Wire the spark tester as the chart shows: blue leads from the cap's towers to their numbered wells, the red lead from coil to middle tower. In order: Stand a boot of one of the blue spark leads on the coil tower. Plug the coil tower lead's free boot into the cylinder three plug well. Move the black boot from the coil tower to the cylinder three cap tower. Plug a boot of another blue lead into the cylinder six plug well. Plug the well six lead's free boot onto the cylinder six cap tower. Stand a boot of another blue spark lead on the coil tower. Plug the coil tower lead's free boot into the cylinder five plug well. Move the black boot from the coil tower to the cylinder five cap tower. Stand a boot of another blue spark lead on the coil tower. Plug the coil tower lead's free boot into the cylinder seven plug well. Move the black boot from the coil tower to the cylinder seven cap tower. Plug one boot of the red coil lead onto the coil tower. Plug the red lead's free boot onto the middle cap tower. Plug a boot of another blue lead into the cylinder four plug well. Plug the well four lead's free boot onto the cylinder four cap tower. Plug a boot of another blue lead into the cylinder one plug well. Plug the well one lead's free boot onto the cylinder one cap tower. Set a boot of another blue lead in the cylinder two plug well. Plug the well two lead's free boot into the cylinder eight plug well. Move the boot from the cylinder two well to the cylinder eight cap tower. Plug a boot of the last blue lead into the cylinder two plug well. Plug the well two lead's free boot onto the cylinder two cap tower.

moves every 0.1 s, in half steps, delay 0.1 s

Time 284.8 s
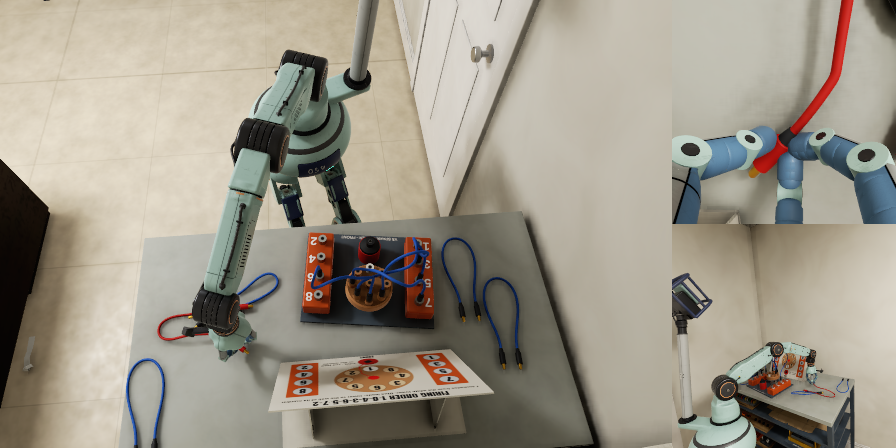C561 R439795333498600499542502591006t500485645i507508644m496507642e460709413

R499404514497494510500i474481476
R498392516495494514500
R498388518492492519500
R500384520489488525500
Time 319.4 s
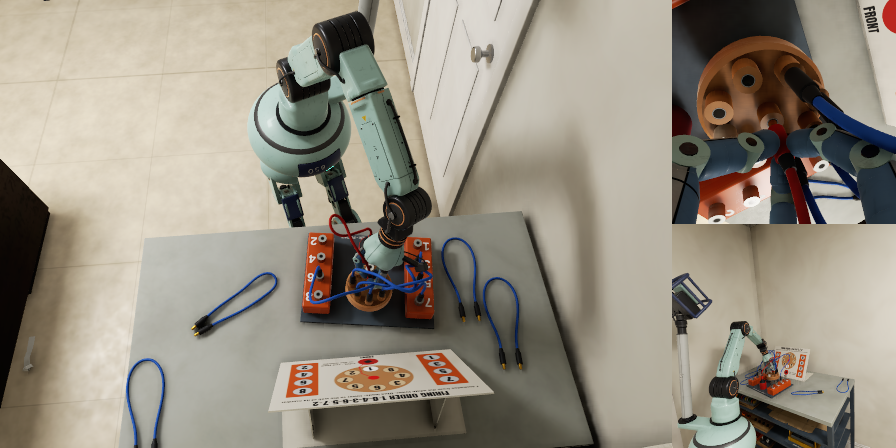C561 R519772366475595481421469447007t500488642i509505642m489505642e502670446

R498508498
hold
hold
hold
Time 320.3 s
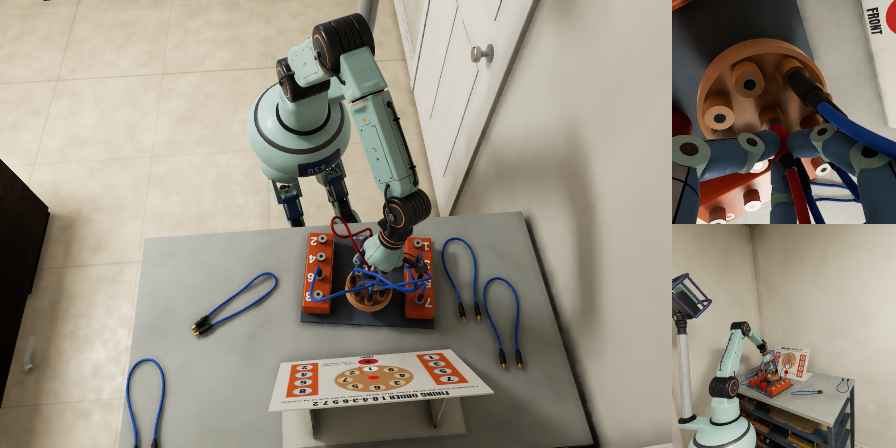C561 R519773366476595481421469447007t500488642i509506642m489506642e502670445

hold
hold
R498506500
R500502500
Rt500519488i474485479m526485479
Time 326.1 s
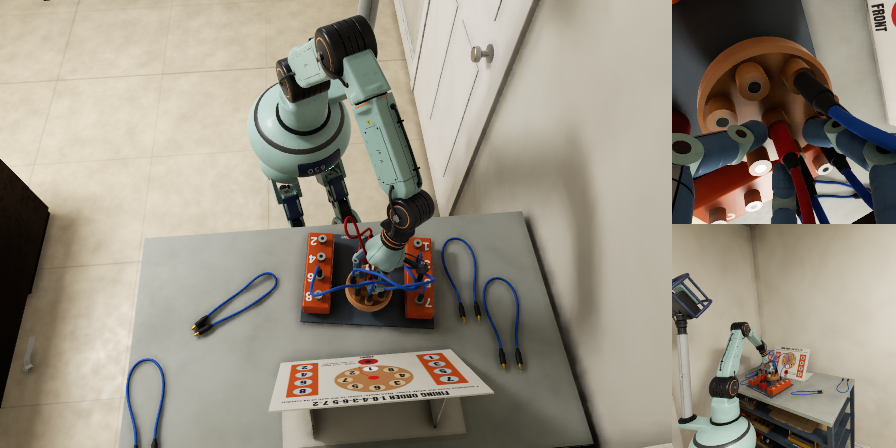C561 R519775366472594481422466447028t500479647i521511647m481511646e503671445

R511478507i500500501
R522468518
R535466530502500500500i499499500
R543472549502498498500
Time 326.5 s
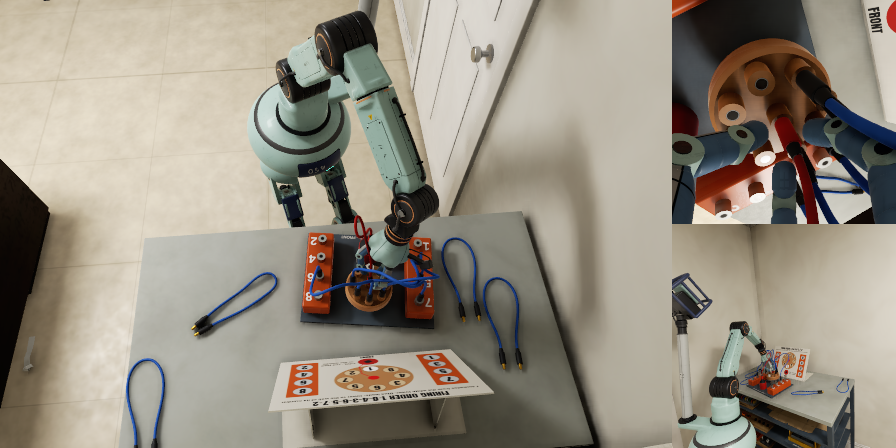C561 R522771368472594481422466447028t500479647i520512647m482511646e503669447

R543482569505496494500i498499499
R542490585507494491500
R535496588509494491500
R521500556507496495500
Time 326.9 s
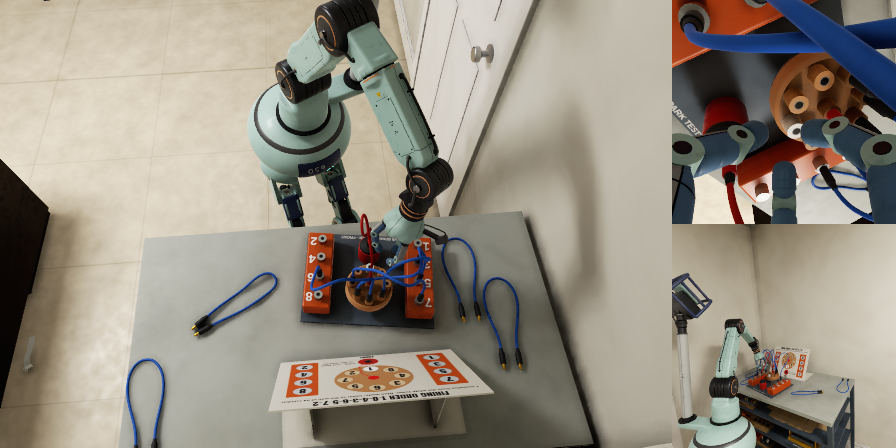C561 R531766382476596482423471444027t500479647i519511647m482511646e503664456

R506502519
R502502500502500498500
R500500498
hold
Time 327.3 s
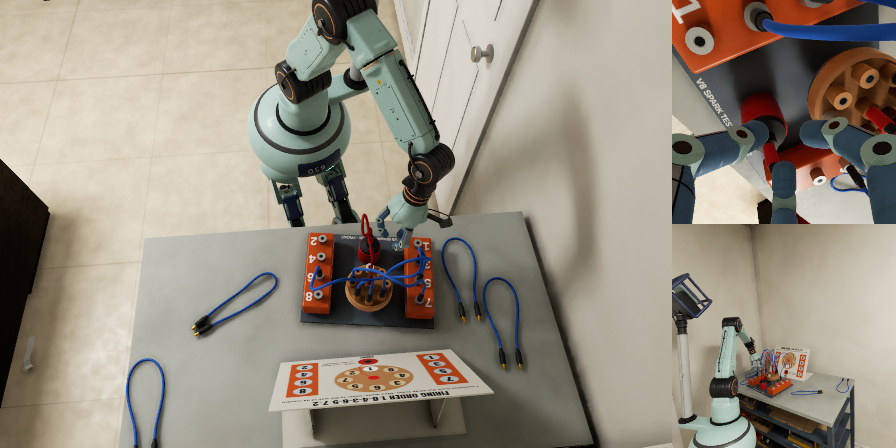C561 R534766389479597485423474442027t500479647i519511647m482511646e503662459

R499500508
R502500540504496496500
R500500576509494493500
R477498586511492493500
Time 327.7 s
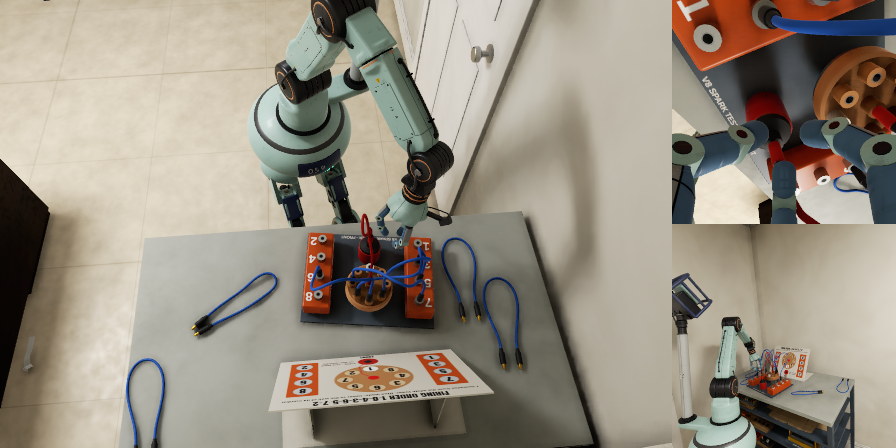C561 R534766393481597486423476440027t500479647i519511647m482511646e502660461

R450498575511492493500
R430498559513494493500
R421496548513494495500
R419494548508490497500
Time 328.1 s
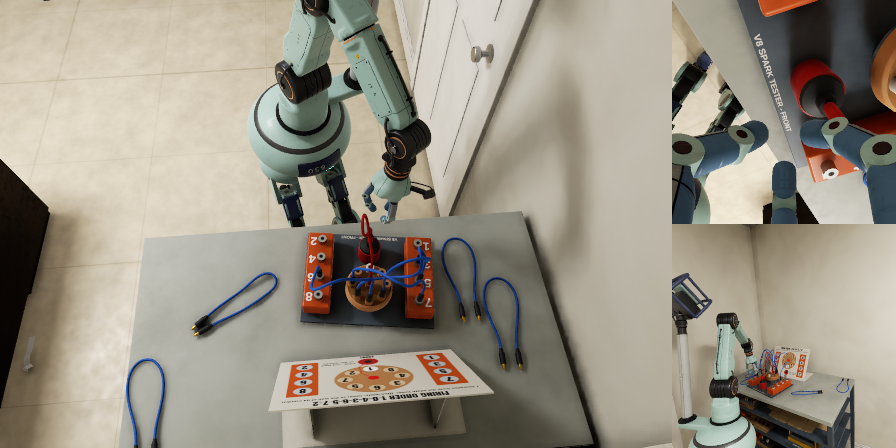C561 R525766410487599492426485435027t500479647i519511647m482511646e493654472

R421492548506486499500
R411488541508478499500
R399488528510472499500
R388490519512468499500
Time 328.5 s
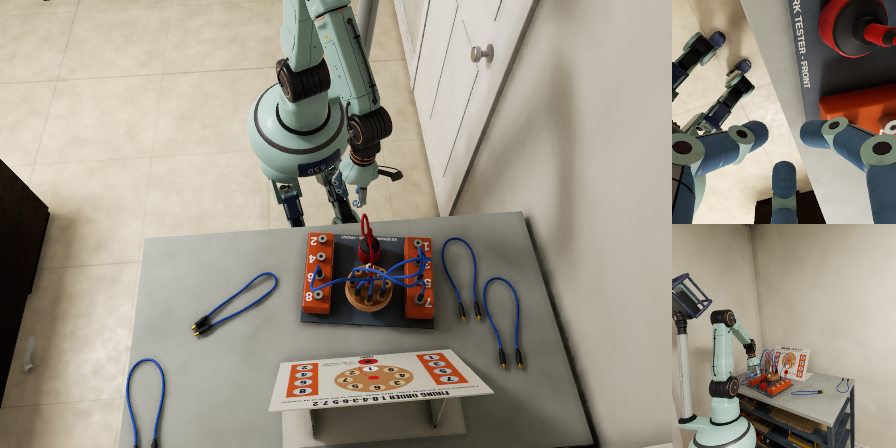C561 R507764420490599497434491426027t500479647i519511647m482511646e483650485

R382490514514466499500
R382490510514466499500
R386492499510466497500
R396494474506466497500
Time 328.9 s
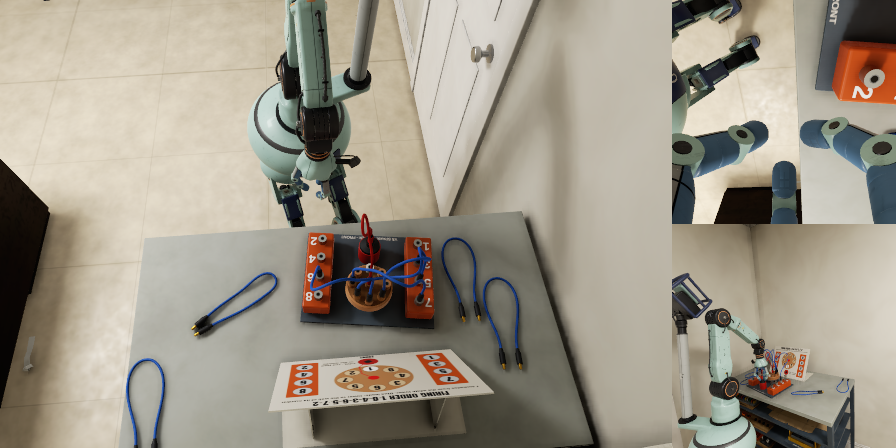C561 R482762424493600503454500411027t500479647i519511647m482511646e481649492

R407496447500468498500
R417498421496468498500
R423500406492470499500
R425502400494470499500
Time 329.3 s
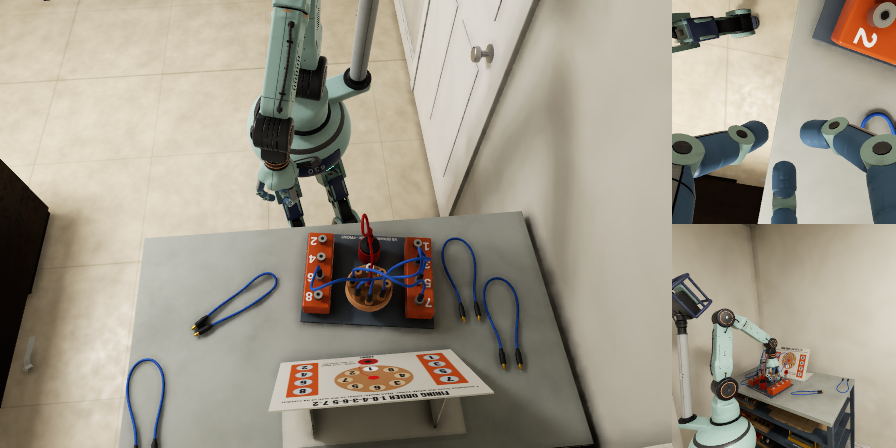C561 R462761414496600503477502403027t500479647i519511647m482511646e481650482

R428502398496470500500
R430502399498470500500
R430502399500470500500
R428502396500470500500
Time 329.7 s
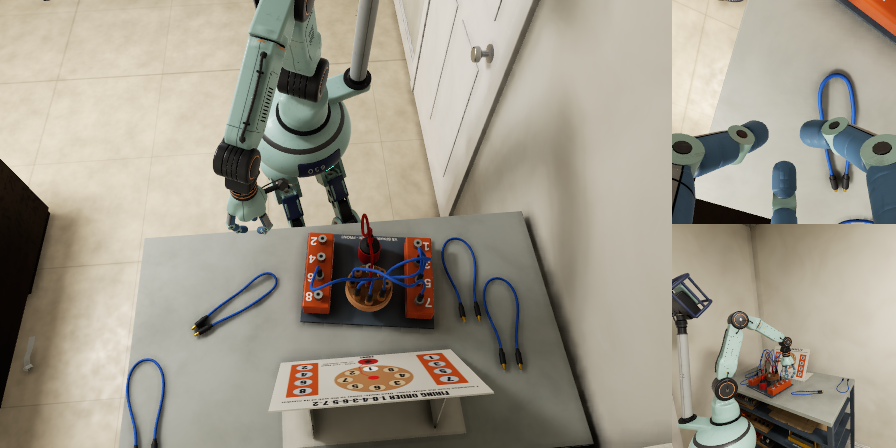C561 R446761393497600500499500400027t500479647i519511647m482511646e474656464

R428502398500470498500
R429502401500470498500
R431502405500470498500
R440504418500474498500
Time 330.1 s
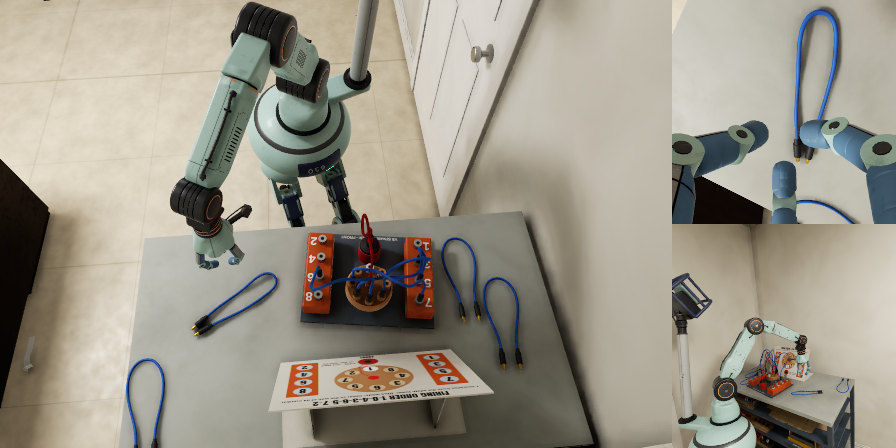C561 R433761373499600500519501402027t500479647i519511647m482511646e463667444

R452504435498480500500
R475502463
R493500489
hold
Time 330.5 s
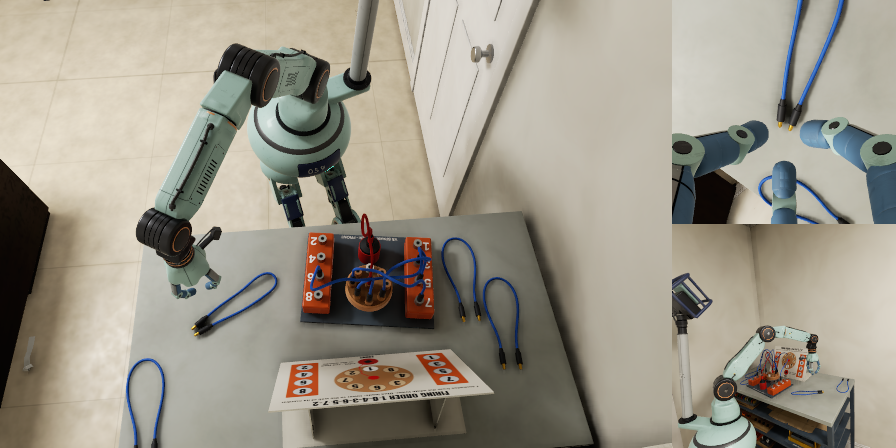C561 R421761357500600501536500407027t500479647i519511647m482511646e455679433

R500498500500500500500
R500500500
hold
R500504498500498500500
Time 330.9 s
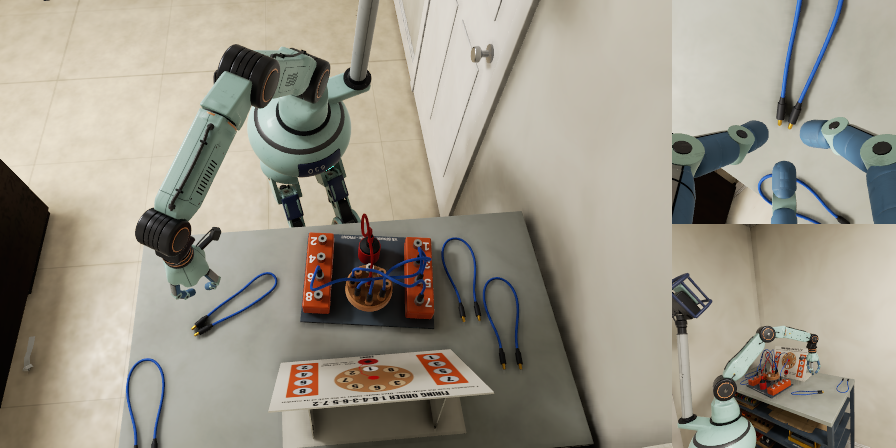C561 R421761357500600501536500407027t500479647i519511647m482511646e455679433

R503526490500494500500
R506554480500490500500
R507574475500486500500
R507582471498484500500
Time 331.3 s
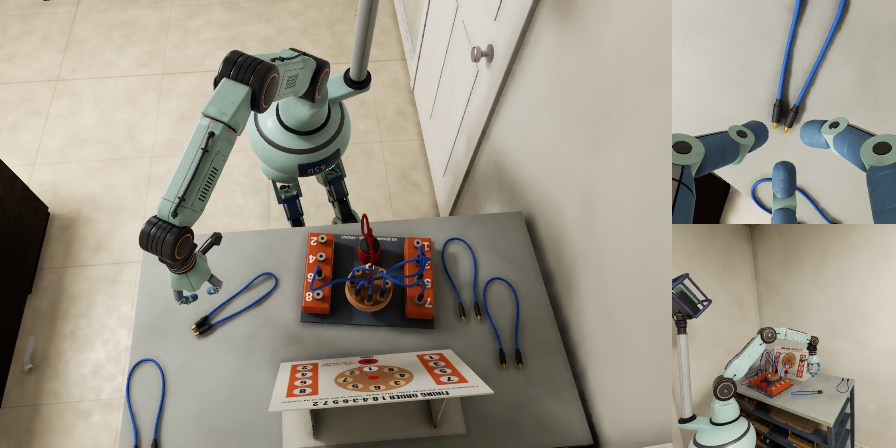C561 R421767355500600501540500408027t500479647i519511647m482511646e455682431

R509588471498482500500
R509586473500482500500
R506576479500488500500
R505572486500492500500
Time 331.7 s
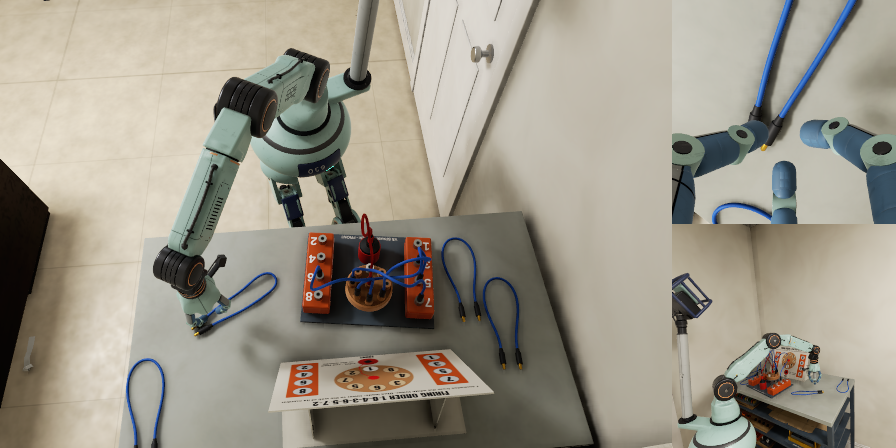C561 R423785348500600501552500414027t500479647i519511647m482511646e453693423

R503560494
R500550498
R500536500
R500524500t500494500i505503500m495503500
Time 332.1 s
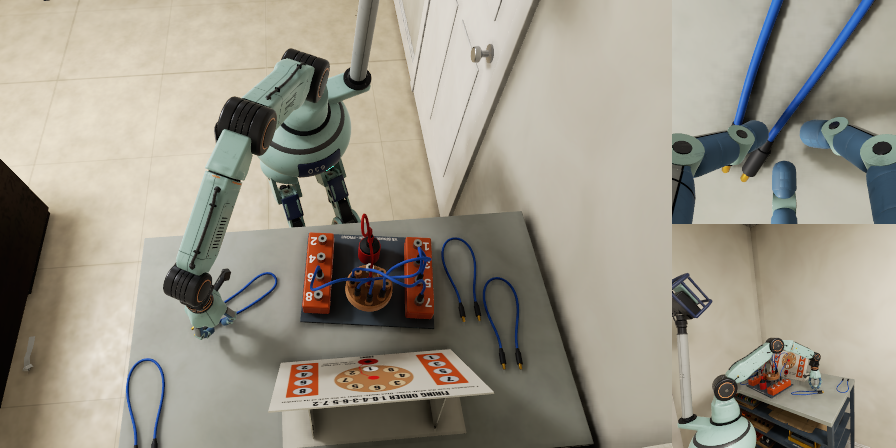C561 R424799346500600501555500416027t500479647i519511647m482511646e452700419

R498510502
R494504503t500495500
R490500501
R486500497
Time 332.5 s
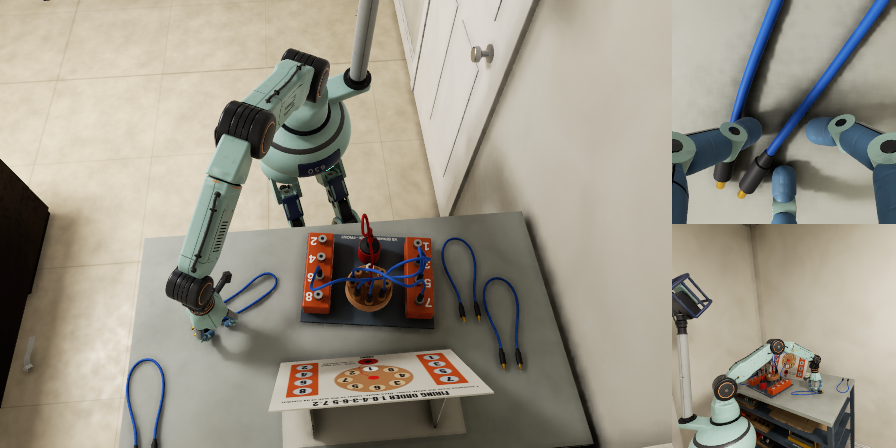C561 R423802347500600501555500416037t500473647i523513647m477513646e452702418

R483500492m499500500
R483500490
R483500488
R485500486
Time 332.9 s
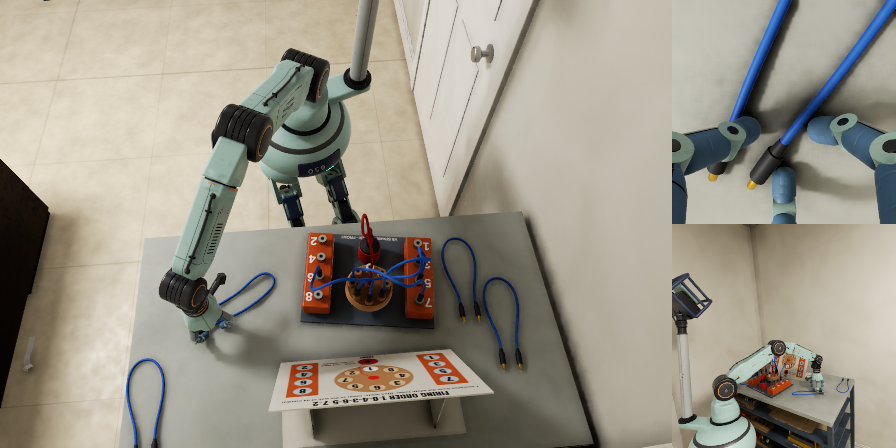C561 R420802345501600501555500416039t500473647i523514647m476514646e450704418

hold
hold
R500500498
hold
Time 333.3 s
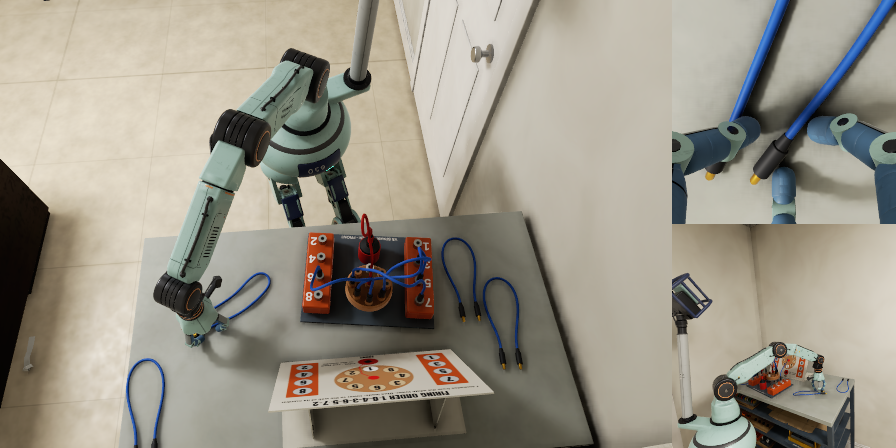C561 R418802343501600501555500416039t500473647i523514647m476514646e449707417

hold
hold
hold
R498500498t500504500i497498500m503499500
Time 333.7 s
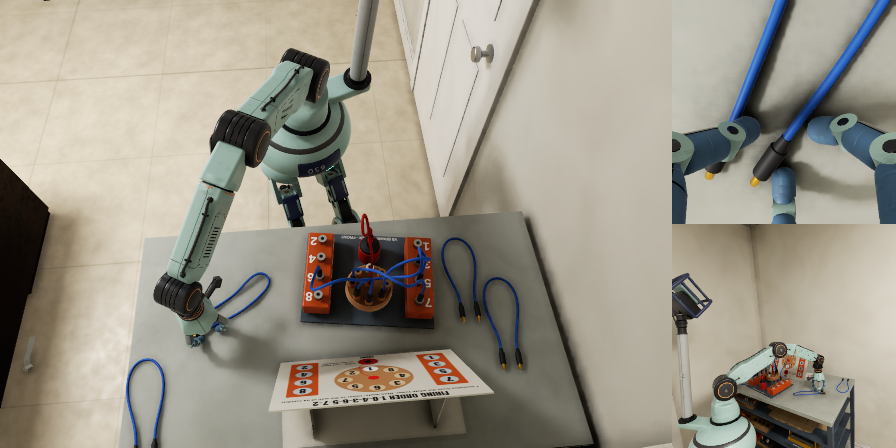C561 R418802343500600501555500416039t500473647i523514647m476514646e449707417

R495500493t500505500i496497500m504498500
R491504489
R489506489t500504498i494497498m505497498
R493506493t500513494i483491492m516491492
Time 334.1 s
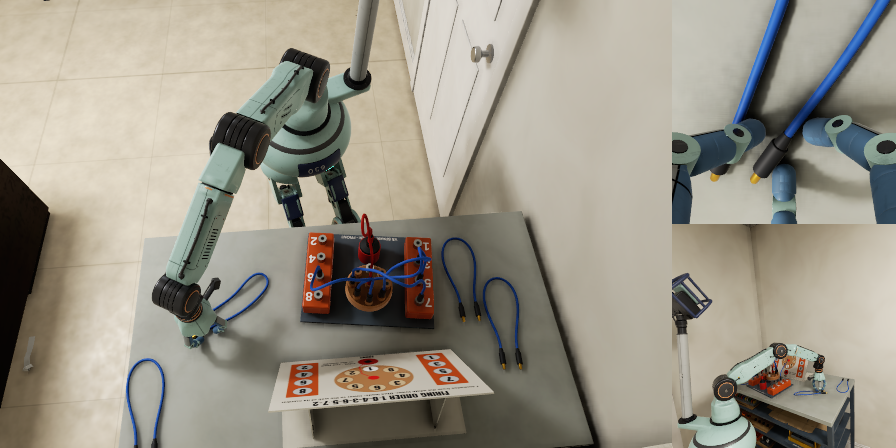C561 R417802342500600501555500416031t500477647i521511647m479512646e448709416

R496508498t500520491i476487486m523487487
Rt500515493i482490489m518489490
R500504500t500508497i493494496m506495497
Rt500502500i501498501m496499502
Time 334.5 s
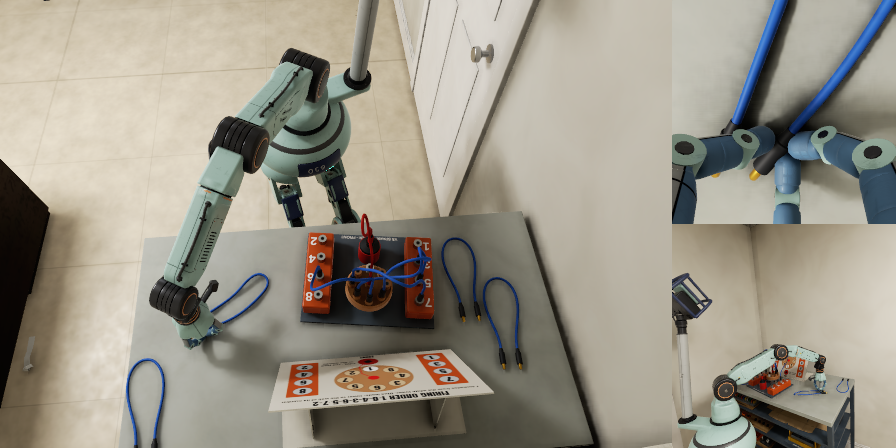C561 R416803341500600501555500416009t500484644i508507642m493507641e447711416

Rt500500501i503500502m494500503
Rt500500501i504500502m493501503
Rm494500503
R500504500t500499501i504500502m495500503
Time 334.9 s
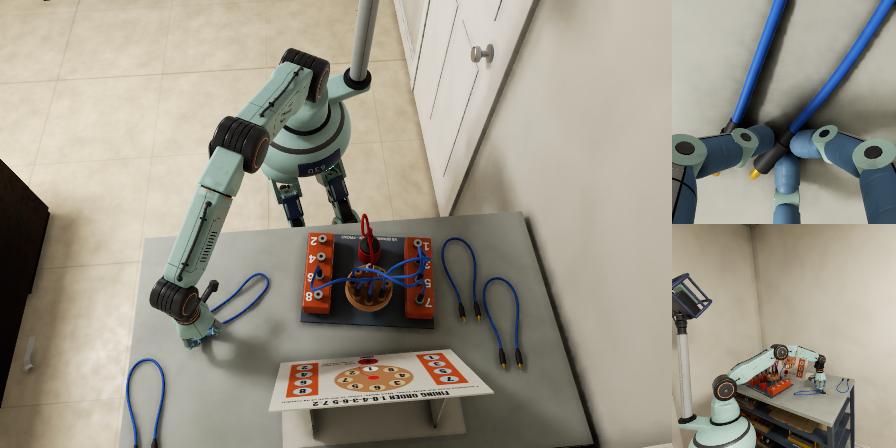C561 R416803341500600501555500416013t500484644i510508643m490508643e447711416

R500502500
Rt500498501i504500501m497500501
Rt500495501i506502501m494502501
Rt500493501i508504501m492503501
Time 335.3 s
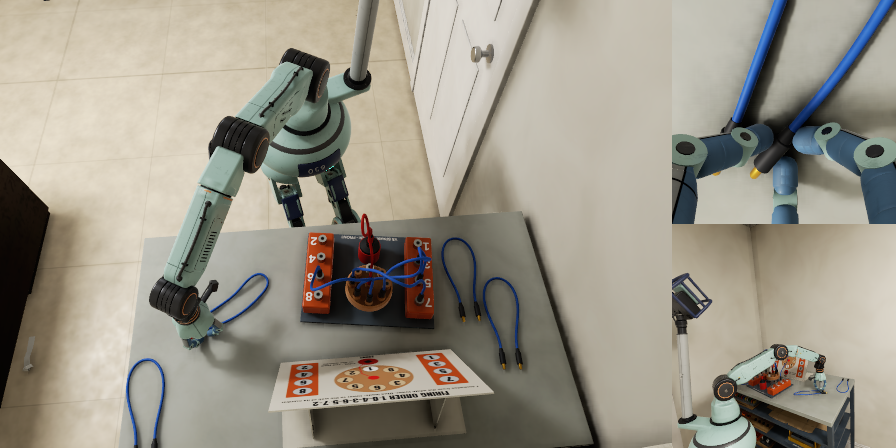C561 R416803341500600501555500416017t500483645i513509645m486509645e447711416

Rt500492502i508504502m493504502
Rt500493502i507503502m493504502
Rt500494502i506503502m494503502
R498506500t500495501i505503501
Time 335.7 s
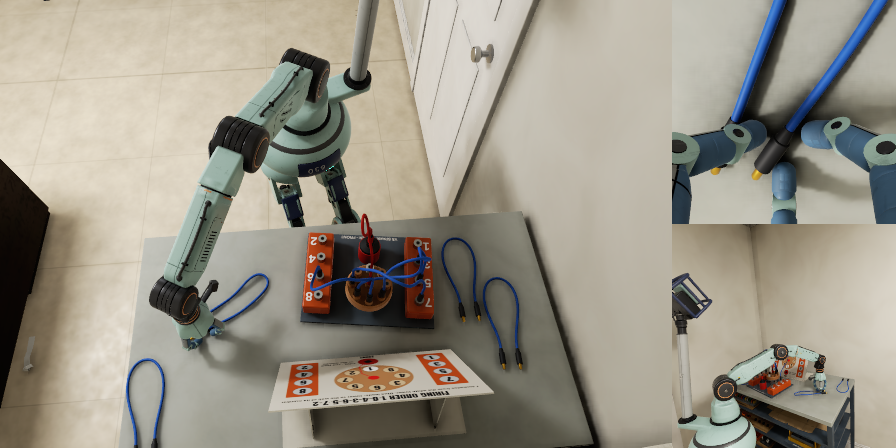C561 R416803341500600500555500416030t500477646i520512646m481511646e447711416

R498510498t500495501i505502501m495502501
R498512498i504502501
hold
Rt500501500i499500500m501500500
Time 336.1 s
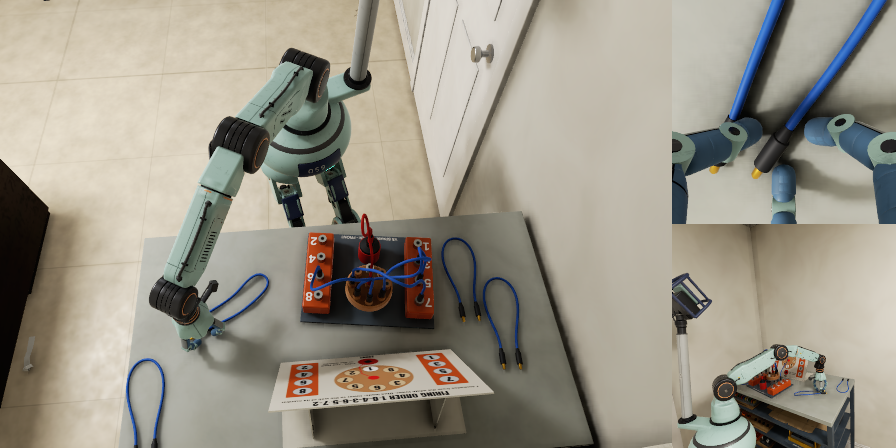C561 R416803341500600500555500416035t500474646i522512646m478512646e447712416

Rt500508497i490495496m510495496
Rt500515494i482490491m518490491
Rt500517493i479488489m521488489
Rt500512495
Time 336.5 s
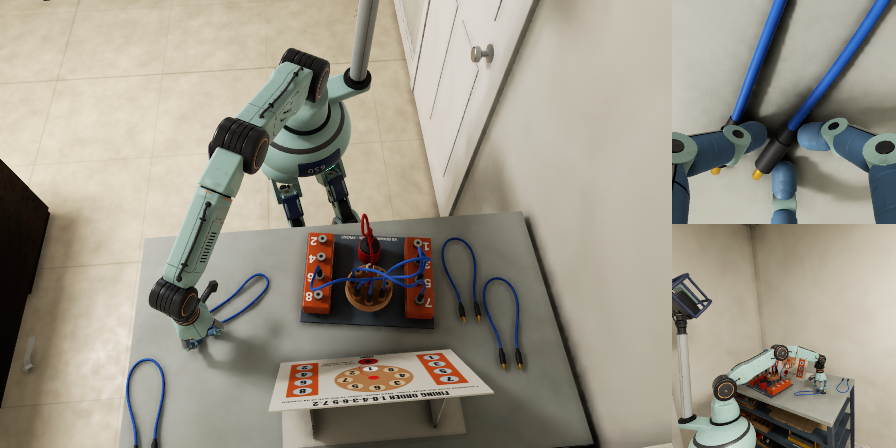C561 R415803341500600501555501416018t500481643i514508642m486508642e447712415

Rt500509498i494495498m504495499
Rt500503500i503500502m494499504
Rt500496502i511504505m487503506
Rt500494503i511505505m487505506
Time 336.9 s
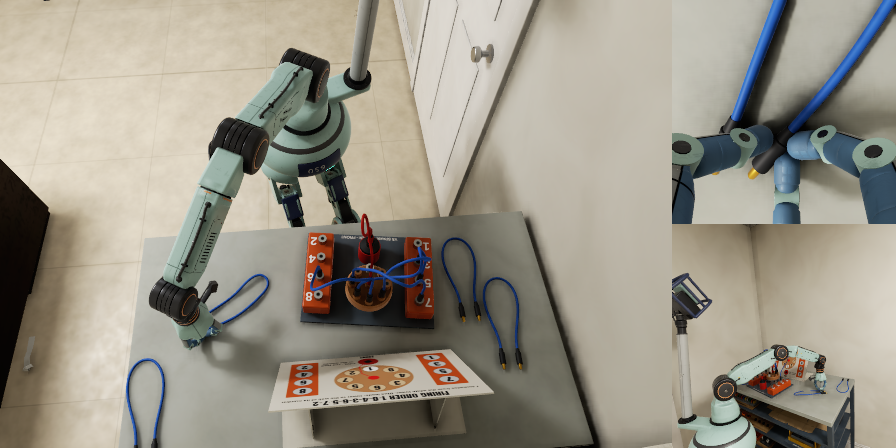C561 R415803341500600501555500416010t500483644i509507642m493507641e447712415

R500510500
Rt500504499i494496497m506496497
R500512502500500500500t500518491i477487485m522487485
Rt500529481i465480469m535480469
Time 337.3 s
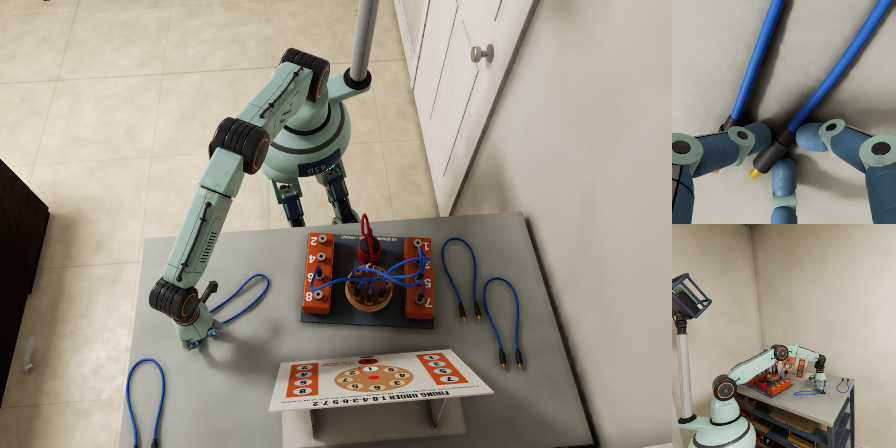C561 R415803340500600500555500416021t500481645i516509645m485509645e447712415

Rt500532478i467480468m533479467
Ri470481470m528480471
hold
Rm528480470
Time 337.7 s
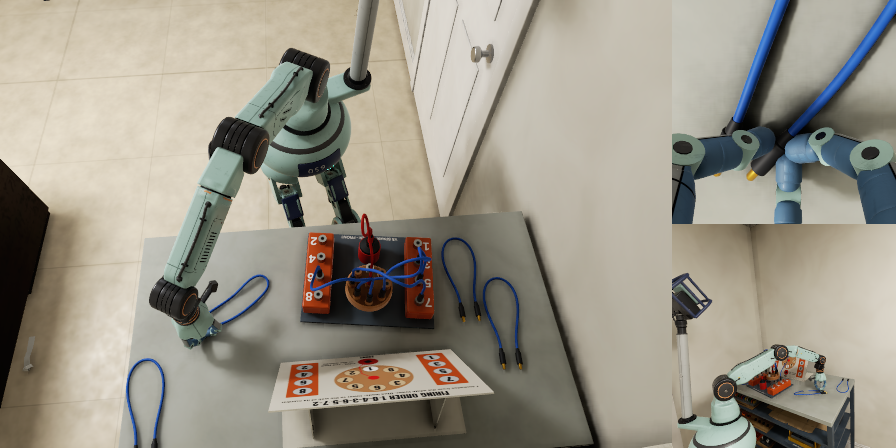C561 R415803341500600501555501416006t500484643i506506640m496507640e447712416

hold
hold
R502502498
R502498498t500530480m527480471
R500496498t500521487i479485482m519485482
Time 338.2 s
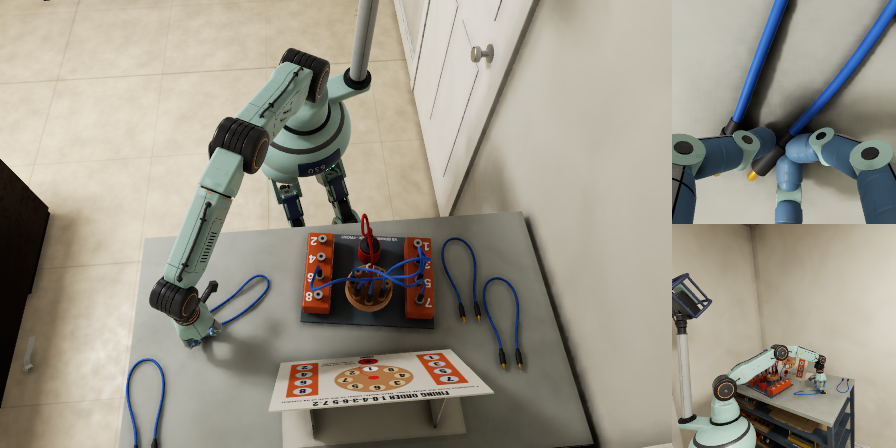C561 R415803341500600501555501416006t500485643i506506641m496507640e447712416

Rt500503499i500497499m499497499
Rt500488504i516506506m482507506
Rt500486504i519508506m479508507
Rt500486503i520509505m477509506
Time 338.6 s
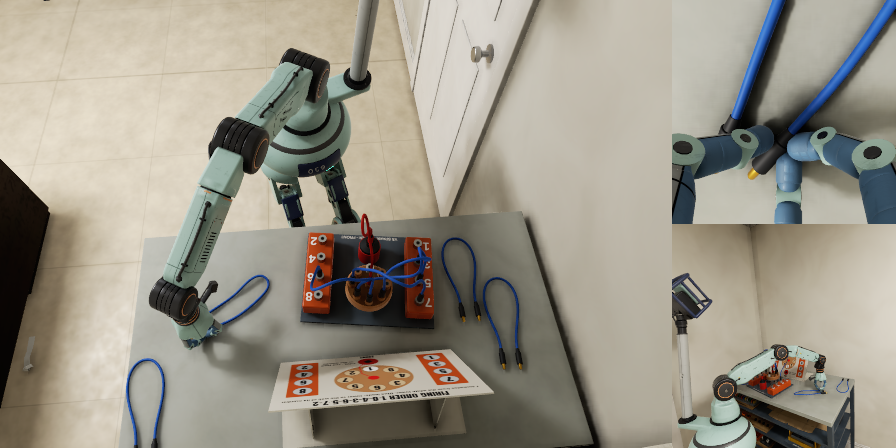C561 R415803341500600500555500416012t500482644i510507642m492508642e447711416

Rt500490502i509505502m491503502
Rt500494501m495502501
R500502500
R498490498t500498500
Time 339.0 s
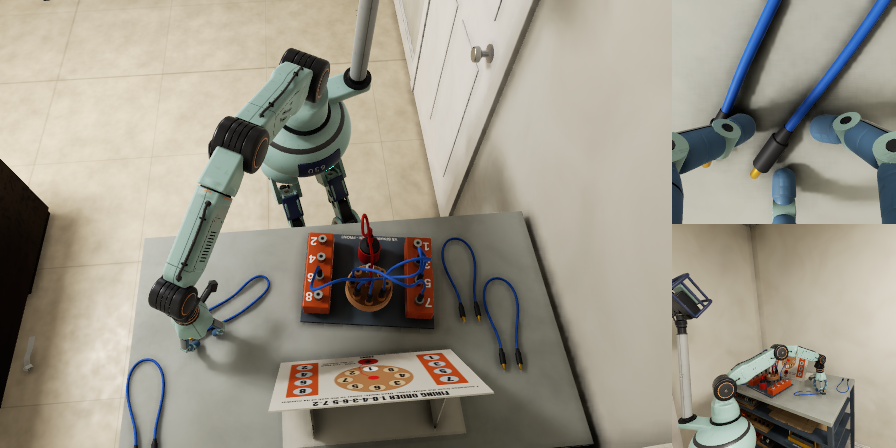C561 R415802341500600500555500416044t500469647i525514647m475514647e447711416

R498478496t500507498i492496497m508495497
R498480498t500523491i475486487m525485487
Rt500534482i462478472m538478472
Rt500500502i502501503m498501503
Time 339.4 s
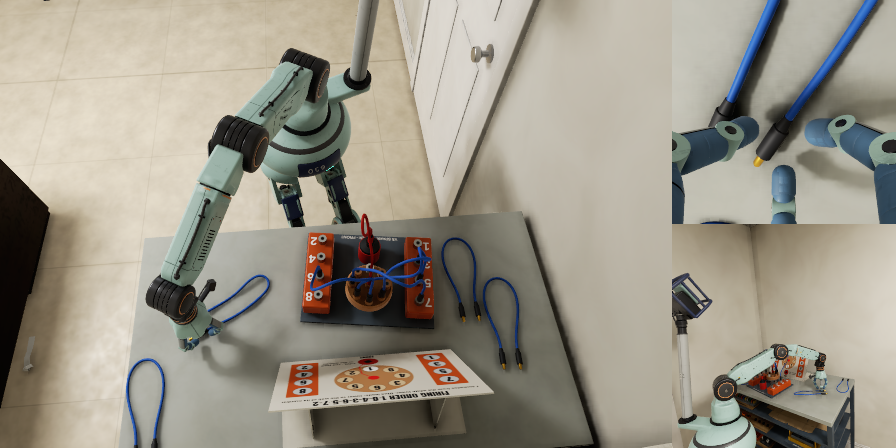C561 R415799340500600500555500416025t500477644i517510643m484509643e447710416

Rt500488507i511507509m490508509
Rt500503500i493498499m507498499
Rt500498502i505503503m495504503
Ri507504504m493504504
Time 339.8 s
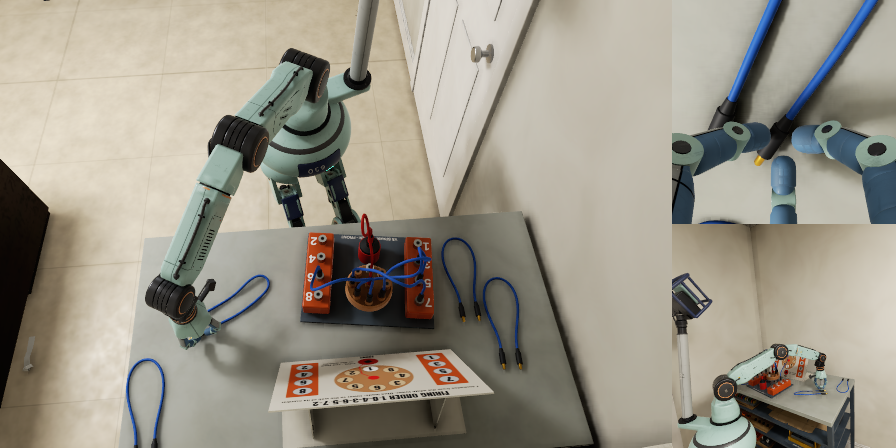C561 R415799340500600500555500416013t500482644i512506643m489506643e447710416

Ri510506505
Rt500497501
hold
R500502500
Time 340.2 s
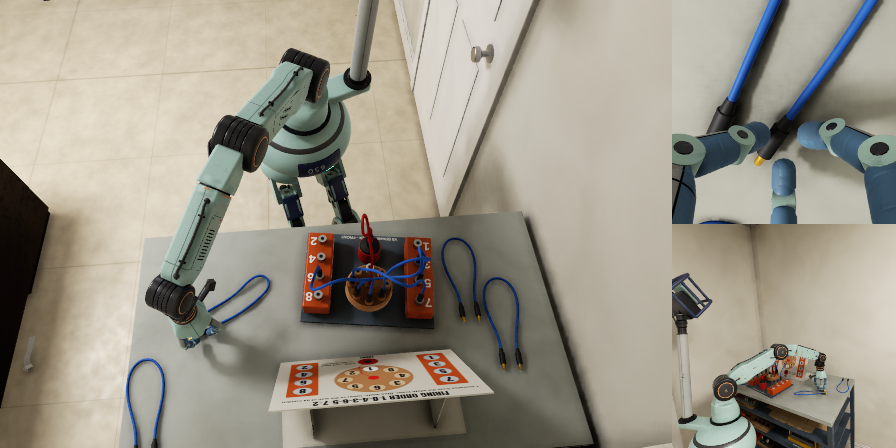C561 R415799340500600500555500416025t500480646i518510646m483510647e447710416

R500512500
R500520500
R500520500
R500514500
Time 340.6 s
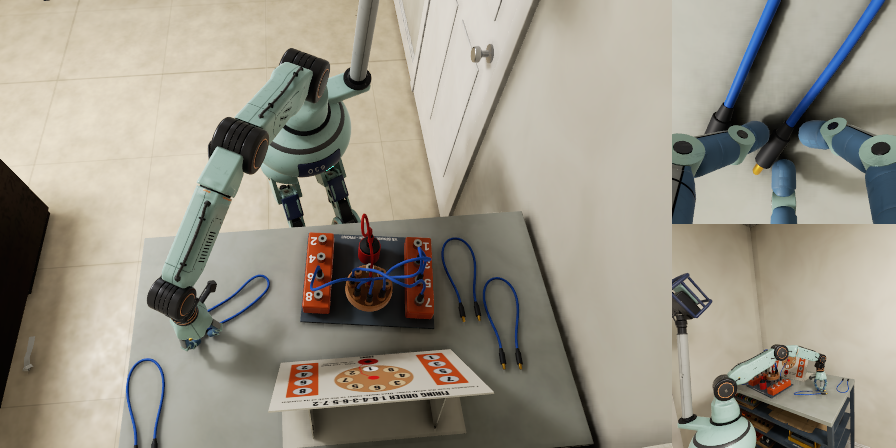C561 R415802340500600500555500416025t500480647i518510647m482510647e447712416

R500508500
Rm499501500
Rt500499500
hold
Rt500504500i497498500m503498500
hold
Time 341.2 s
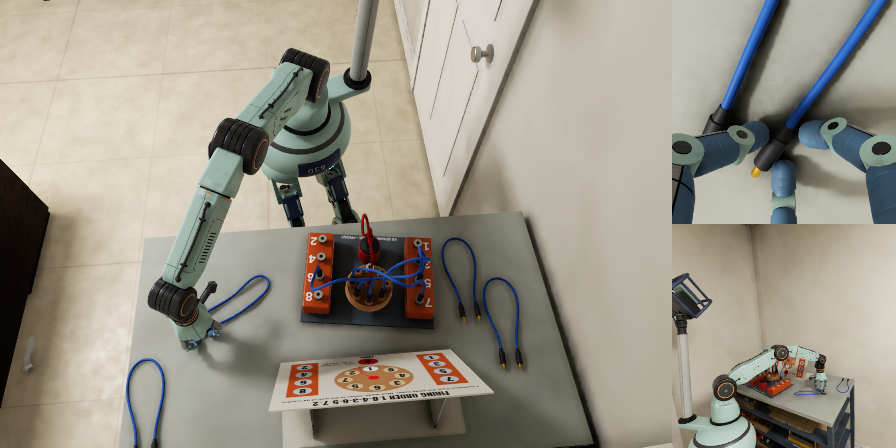C561 R415803340500600500555500416025t500479646i518510646m482510646e447712415

Rt500504500i496498500m504498500
Rt500499500i496498500m504498500
Ri496498500m499500500
Ri496498500
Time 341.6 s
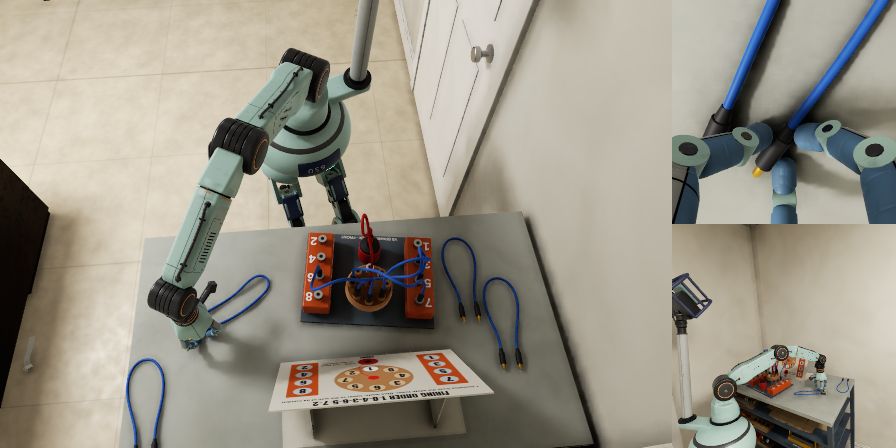C561 R415802340500600500555500416019t500482647i514508646m485509647e447712415

Ri496498500
Ri496498500
Ri501500500
Rt500515493i484490489m518490490
Rt500528483i469481472m534481473
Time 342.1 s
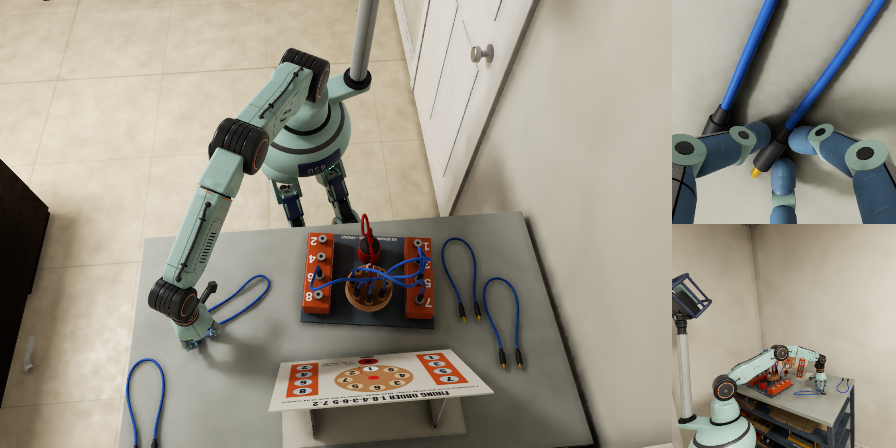C561 R415802340500600500555500416018t500481646i510506646m484509646e447712415

Rt500536474i462477457m539478461
Ri465477459m532480466
hold
Rt500533476i466477460
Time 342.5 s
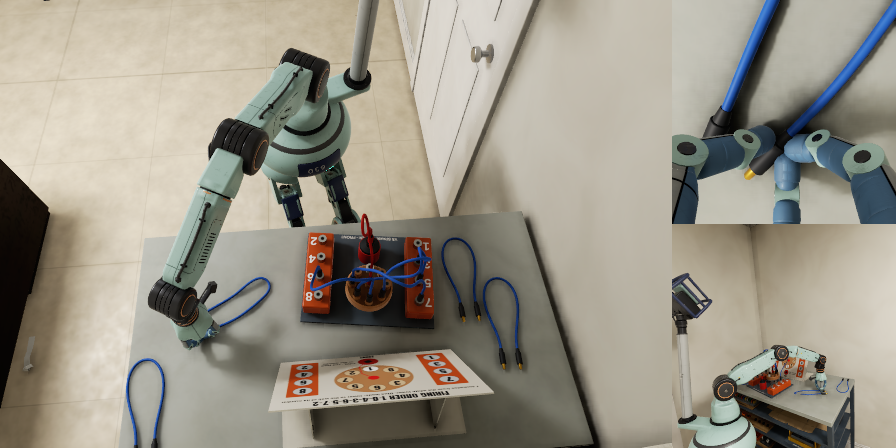C561 R415803340500600500555500416005t500485644i505506643m494506642e447712415

hold
hold
R500492500
R500478500
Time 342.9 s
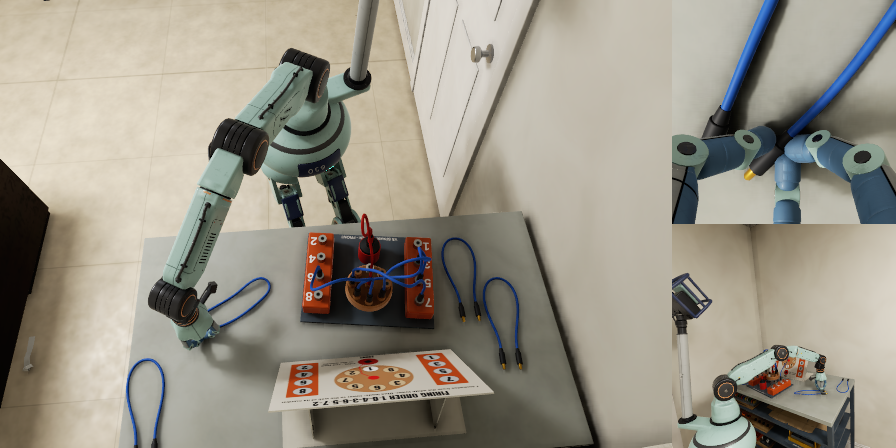C561 R415803340500600500555500416005t500485644i504507643m494506642e447712415

R500466500t500529481i470478468m527481473
R500462500t500524486i475481476m522484481
R500476500
Rt500524486
